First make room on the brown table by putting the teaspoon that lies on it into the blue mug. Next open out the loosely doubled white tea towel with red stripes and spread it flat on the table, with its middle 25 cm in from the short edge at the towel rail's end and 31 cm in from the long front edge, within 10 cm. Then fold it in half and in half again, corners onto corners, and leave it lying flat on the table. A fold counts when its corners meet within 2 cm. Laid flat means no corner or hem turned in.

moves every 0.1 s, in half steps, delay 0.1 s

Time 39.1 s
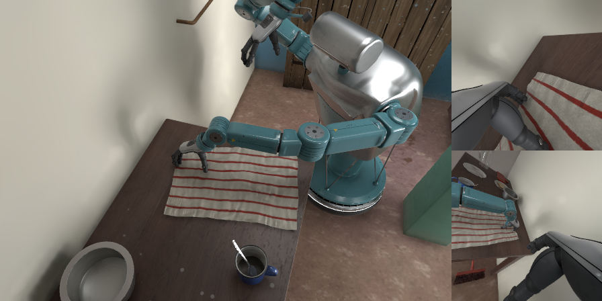C551 R521653469500600500410500457096t515488623i521606624m504606625e513640536 L455720407491597478594501467089t515505624i520403626m504400626e552677395

Li502499500
L497508501497500498500t501498500
L500508500
Li502498499m500500499
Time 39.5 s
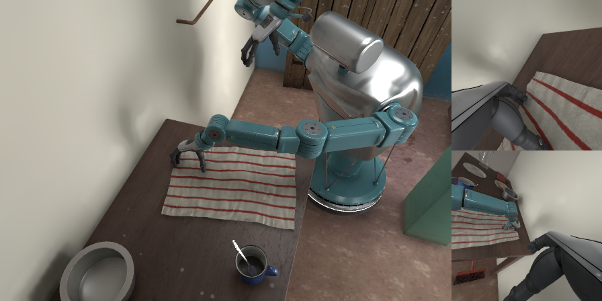C551 R521653469500600500410500457096t515488623i521606624m504606625e513640536 L454720408490596475594502467088t515505624i521402626m504401626e551677398

Rt500502501i500498501m500498500
Rt500507501i500493501m500492500 L502502501
Rt500511501i500489501m500488500 L502494501i501499500
R499502497t500512500i500487500m500488500 L502478501
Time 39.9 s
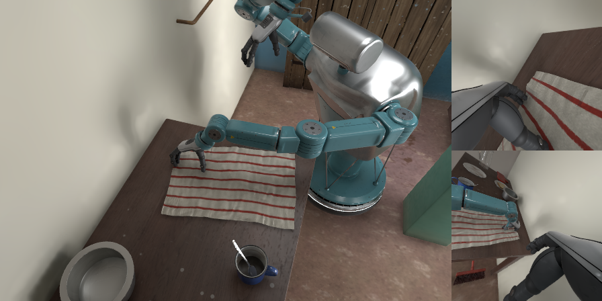C551 R521653469500600500410500457093t515493624i521600626m504601625e513640536 L454720407490596474594501467088t515504624i522401625m504401625e551677398

R497506493500502500500t500512500i500489500m500488500e505494503 L504462498t500497500i499505500m500503500
R489516484500508500500t500512500i500489500m500488500 L514456481t500491500i499511500m500508500
R482528472500512500500t500514500i500488500m500488500 L526460457t500487500i499514500m500513500
R475542456500516500500t500513500i500489500m500488500 L541466434t499488500i500514500m500513500
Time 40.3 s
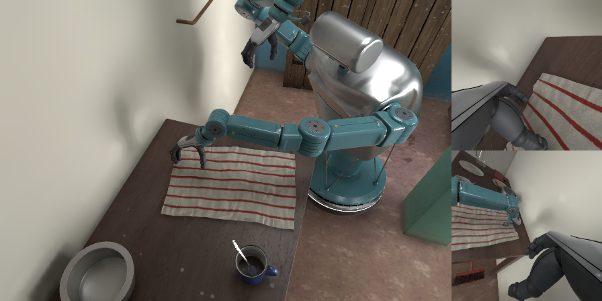C551 R519655467500600500408500460063t515508624i521585626m504586625e513639535 L456712405490596474594500467076t516498624i521408625m504407625e552673396

R471552449499522502500t500511500i500488500m500488500 L551470421t499488500i500514500m500512500
R468554445499524502500t500509500i500489500m500488500e494504456 L556476417503500499500t500489500i500513500m500512500e552480408
R469556443499522502500t500508500i500494500m500495500e502494459 L553482422503498499500t500490500i500512500m500512500
R468554445499522502500t500502500i500496500m500496500e502496459 L543490437506494499500t500491500i500504500m500511500
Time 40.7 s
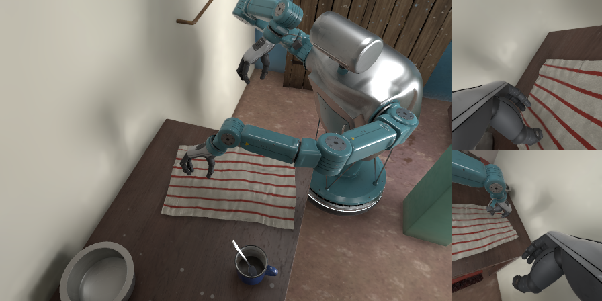C551 R513666456500600500403500475035t515521624i521571626m504571625e511641527 L467706389490596475594501467045t515484624i521426625m504423625e561669377

R467554447499524502500t500503500 L533500450508490498500t500493500i500504500m500505500
R465556446499524502500t500502499i500496499m500497499 L525506459509488496500t500497500m500503500
R468554445499522502500t500501500i500499500m500499500 L522508464511488497500t500501500i500499500m500500501
R468554445499522502500t500501500i500501500 L520508468511488497500t500495499i500503500m500503500
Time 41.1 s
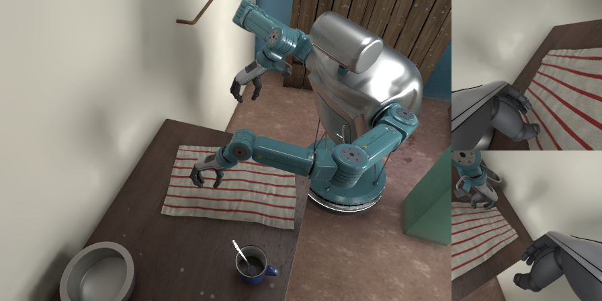C551 R506677444499600500400499492028t515525624i521567625m504568625e511642517 L474706379493598480596502474031t515477624i521431625m504430625e569669366

R468556445499522502500 L521508466510486499500t500499500i500500501m500501500
R471554449499522502500i500501500e498530438 L521508466510488499500t500496499i500502500m500502499
R476550455499520502500e499532445 L521510466511488497500t500500501m500499500
R483548463500516500500 L520510468511488497500
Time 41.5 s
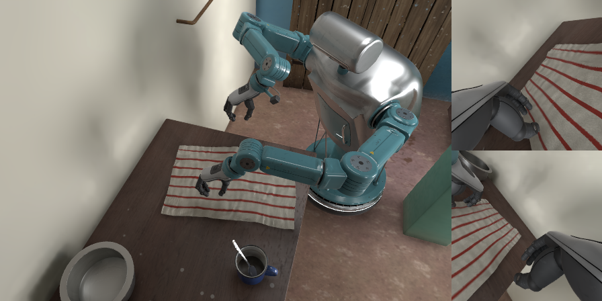C551 R500689433498600500400498508028t515525624i521569625m504568625e510647504 L478708372495599487598503483027t515474624i521432625m504432625e574670361

R488544469500512500500 L520508468510486499500t500501500m500499500
R491544473499510502500 L521508466510486499500
R490544475499510502500 L520510468511488497500
R491542476499510502500 L519508469509488496500
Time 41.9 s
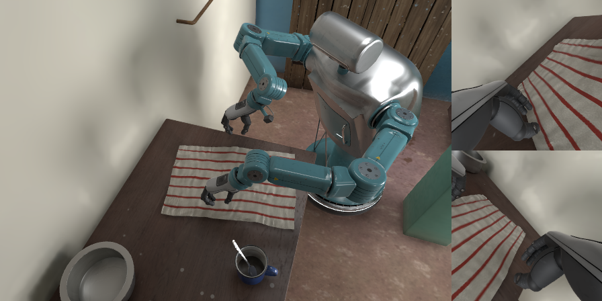C551 R497698426498600501402498517028t515525624i521569625m504568625e511652495 L483709365497600494600503493028t515475624i521432625m504431625e578672357

R491542476500510500500 L517506473508490498500e517498487
R493540477500510500500 L512504481504494500500
R492538479499510502500 L507504488503496499500
R494530482499508502500
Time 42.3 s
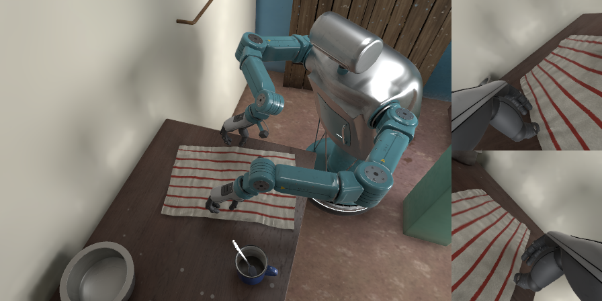C551 R495707421498600501403498525028t515525624i521569625m504568625e512657488 L486711360498600499600502499028t515475624i521432625m504431625e582673354

R496520488
R499510494500502500500
hold
hold
